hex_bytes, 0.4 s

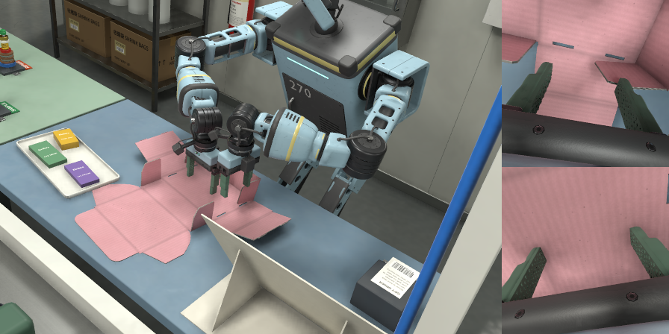R -34 918 1254, 0 100 0, -70 0 72, 96. L 63 843 1140, 1 100 0, 72 -1 69, 72. Base. Camera 933, 7 56 83, 99 -12 0

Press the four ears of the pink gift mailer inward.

8008008008008008002078017837DC8008008004DB800800800
